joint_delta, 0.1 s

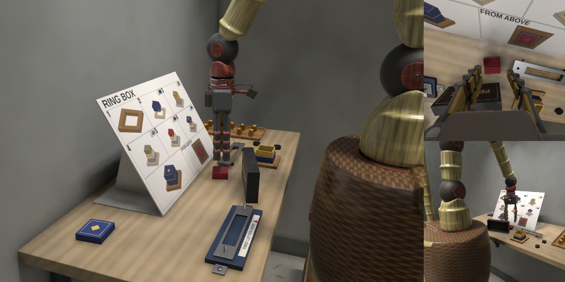R joints 4 5 35 110 -1 30 -20, 464 -29 83, -2 -1 -100, 30 -95 0, 56. Torso joints 265. Camera 170 827 444, 33 -88 -35, -93 -36 1

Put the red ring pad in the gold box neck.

R498512509495517480484500
